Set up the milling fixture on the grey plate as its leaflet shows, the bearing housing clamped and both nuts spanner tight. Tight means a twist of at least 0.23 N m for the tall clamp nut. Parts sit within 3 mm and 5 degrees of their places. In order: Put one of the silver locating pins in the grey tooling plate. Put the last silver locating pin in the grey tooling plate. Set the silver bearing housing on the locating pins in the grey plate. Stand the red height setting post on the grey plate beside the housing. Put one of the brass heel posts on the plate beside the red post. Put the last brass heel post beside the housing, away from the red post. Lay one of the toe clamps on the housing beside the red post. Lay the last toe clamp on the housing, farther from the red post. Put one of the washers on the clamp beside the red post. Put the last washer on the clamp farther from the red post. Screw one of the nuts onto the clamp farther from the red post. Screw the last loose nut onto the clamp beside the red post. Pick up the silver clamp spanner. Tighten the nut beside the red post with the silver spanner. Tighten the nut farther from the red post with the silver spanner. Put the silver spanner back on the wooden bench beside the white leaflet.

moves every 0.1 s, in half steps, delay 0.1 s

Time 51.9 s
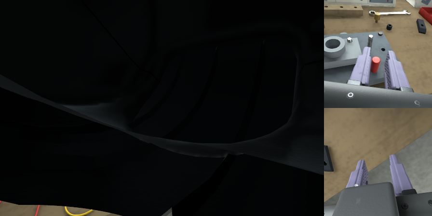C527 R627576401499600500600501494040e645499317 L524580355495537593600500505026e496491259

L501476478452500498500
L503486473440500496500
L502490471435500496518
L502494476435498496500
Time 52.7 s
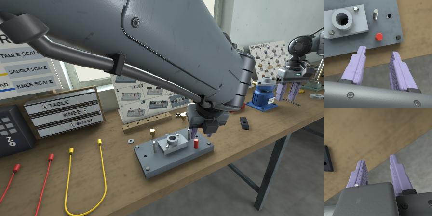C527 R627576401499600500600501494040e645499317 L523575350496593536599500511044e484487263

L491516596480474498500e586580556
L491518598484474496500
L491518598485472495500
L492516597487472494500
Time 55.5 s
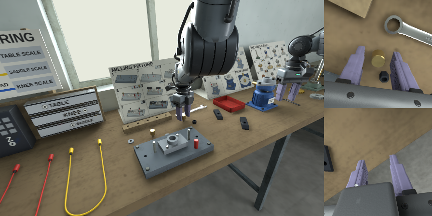C527 R627576401499600500600501494040e645499317 L518598412499600500576500565044e521509328

L500500500500500500463
hold
hold
hold
hold
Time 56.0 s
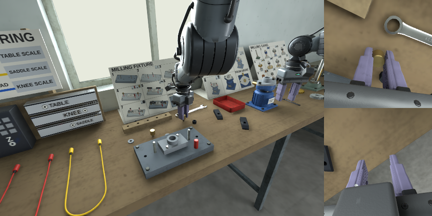C527 R627576401499600500600501494040e645499317 L518598413499600500576500565020e521509329

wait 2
L501478497
L503456489499496498500
L508456463499480498500
L515466435500466500500
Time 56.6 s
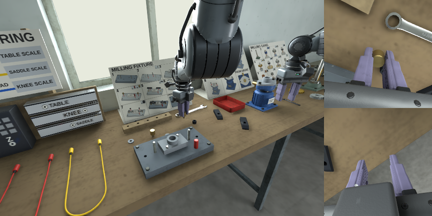C527 R627576402499600500600501494040e645499317 L519590409500600500572500570020e522510322

L518482417500456500500
L518496413500452500500
L518500413500450500500
L518500413500450500500
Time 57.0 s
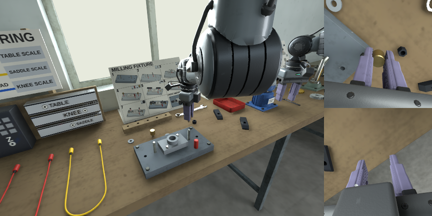C527 R627576401499600500600501494040e645499317 L523588390500600501543499590020e525511302

L518502417500454500500
L516502425498458501500
L510502446498468501500e514490457
L506504466499480498500e517494474
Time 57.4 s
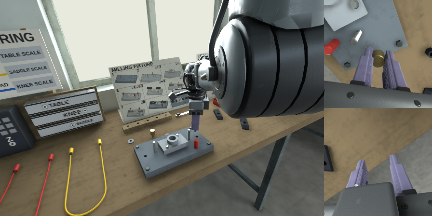C527 R627576401499600500600501494040e645499317 L526588374500600500513500599020e527509288

L505504485e506498487
Le498500497
L500500500500500500500
hold
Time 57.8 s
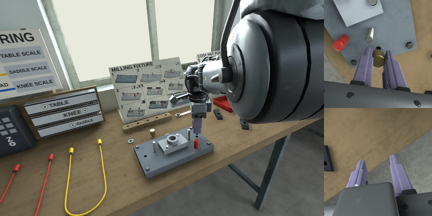C527 R627576401499600500600501494040e645499317 L527589373500600500509500600020e528509286

hold
L500504500
L501508502
L501510502
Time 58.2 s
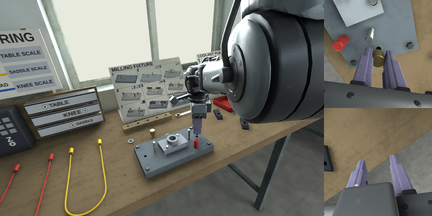C527 R627576401499600500600501494040e645499317 L527590372500600500509500600020e528509286

L500510500
L500510500
L500512500
L500512500
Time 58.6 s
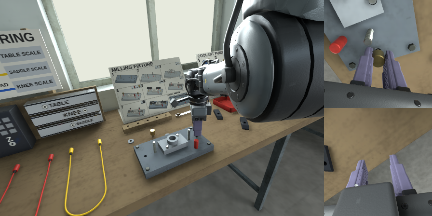C527 R627576401499600500600501494040e645499317 L527592373500600500509500600020e529509287

L500512500
L500510500
L500510500
L500510500
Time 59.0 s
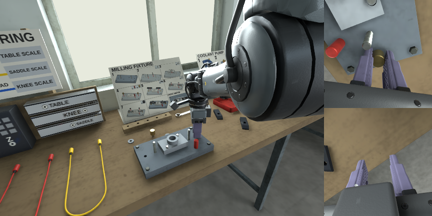C527 R627576401499600500600501494040e645499317 L527595373500600500509500600020e530509288

hold
hold
L500500500
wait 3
L500500500500500500515
L500500500500500500511
hold
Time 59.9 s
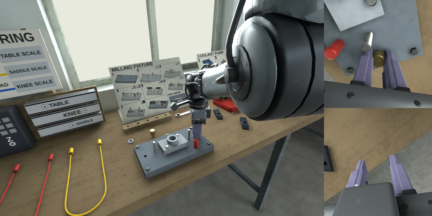C527 R627576401499600500600501494040e645499317 L527595373500600500509500600021e530509288

hold
L500492500
L500468500
L497444502498498501512
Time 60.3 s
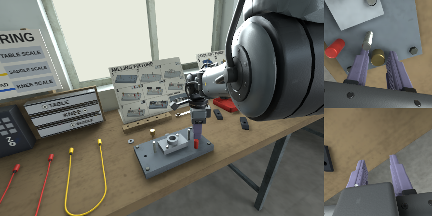C527 R627576401499600500600501494040e645499317 L527592373500600500509500600031e529509287

L486422504498492501500
L466420509500484500500
L435446515500468500500
L411476522500454500500
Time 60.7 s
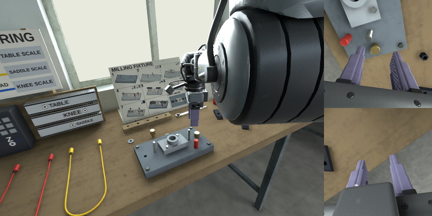C527 R627576401499600500600501494040e645499317 L519577374500600500495500600043e525509286

L402492527500450500500
L400498527498450501500
L399500525498450501500
L401506526500450500500
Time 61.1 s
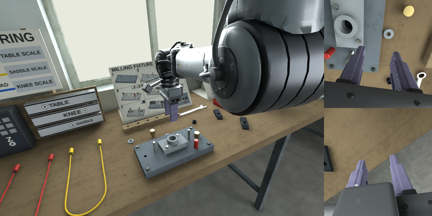C527 R627576401499600500600501494040e645499317 L497576380500600500457500591043e527511297

L414522523500456500500
L433536516499466503500
L463542508499482503500
L488538503
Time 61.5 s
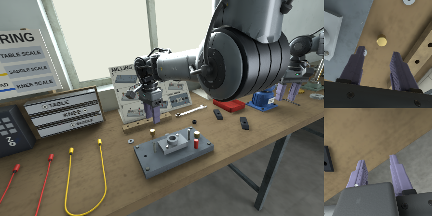C527 R627576401499600500600501494040e645499317 L482583384500600499436501577043e527511308

L500522500
hold
hold
hold
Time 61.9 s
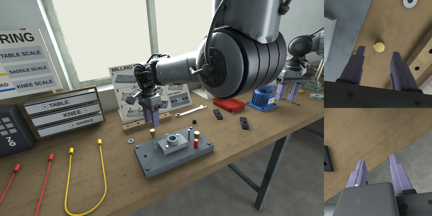C527 R627576401499600500600501494040e645499317 L482585384500600499436500577043e527511309

L498516501e509498516
L497534502502498499500e514498524
L499540503e512498521
L497540499
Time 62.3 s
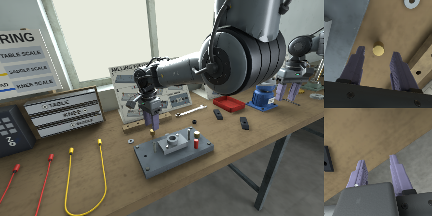C527 R627576401499600500600501494040e645499317 L482592384501600500435500576043e529511313

L498534501
L498526501
L498514501
L500504500
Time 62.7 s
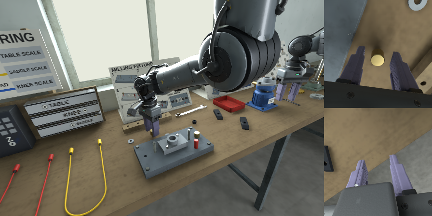C527 R627576401499600500600501494040e645499317 L481597384500600500435500576043e529511316

hold
L500500500501500502460
L500500500501500502460
L500500500500500500460
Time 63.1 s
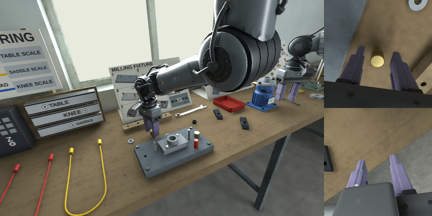C527 R627576401499600500600501494040e645499317 L482597384500600500435499576043e530511315

hold
hold
L500500500500500500469
hold
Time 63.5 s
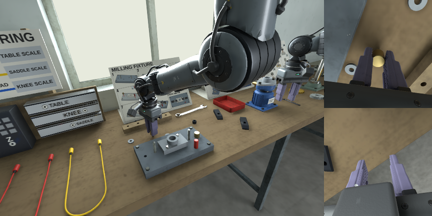C527 R627576401499600500600501494040e645499317 L481597384500600500435500576021e530511315

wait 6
Le486502485
Le476504475
Le477504476
Le477502481
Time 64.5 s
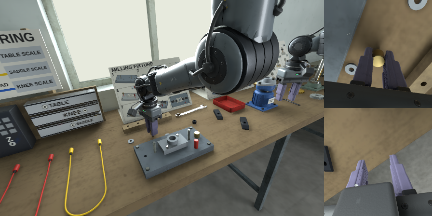C527 R627576401499600500600501494040e645499317 L481597384499600500435500576021e526511311

Le476500484
L502492499e476500484
L502466499e490500483
L499440494
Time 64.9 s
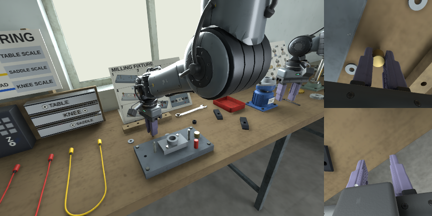C527 R627576401499600500600501494040e645499317 L482596384500600500435500576021e521511307

L498422480499496498500
L494422459497492499500
L492452431497486499500
L489482407499480498500
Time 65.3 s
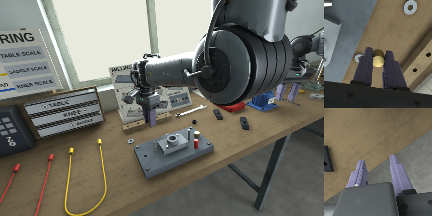C527 R627576402499600500600501494040e645499317 L481580378500600500432500573021e528511299

L489496395500478500500
L489506399500478500500
L489524414500482500500
L492540435498486501500
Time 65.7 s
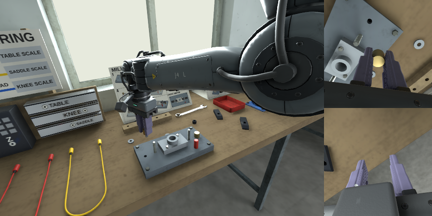C527 R627576401499600500600501494040e645499317 L479579358500600500422500563021e538509291

L496544465498492501500
L497538488
L500520500
hold
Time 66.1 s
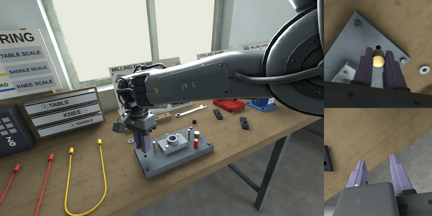C527 R627576401499600500600501494040e645499317 L478589349500600500418501557021e540508289

hold
hold
L500500500
L500504500
L498510501
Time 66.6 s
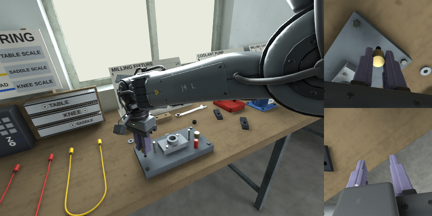C527 R627576401499600500600501494040e645499317 L478589349500600500418500557021e540508289

L498512501503500501500
L498510501
L500510500
L500510500
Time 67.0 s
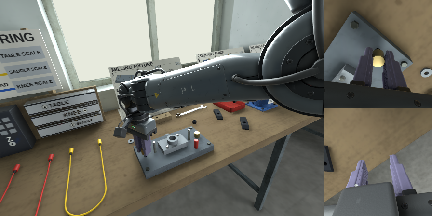C527 R627576401499600500600501494040e645499317 L477592349500600501418500557021e539508289

L500510500
L500510500
L500510500
L500510500
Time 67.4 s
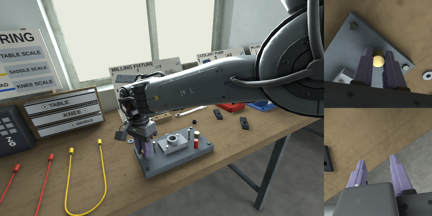C527 R627576401499600500600501494040e645499317 L477594349500600501418500557021e539508290

L500508500
L500504500
hold
hold
L500500500
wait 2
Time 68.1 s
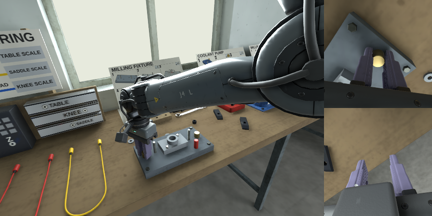C527 R627576401499600500600501494040e645499317 L478595349500600501418500557020e538508290

hold
L500500500500500500515
L500500500500500500511
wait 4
L500494500
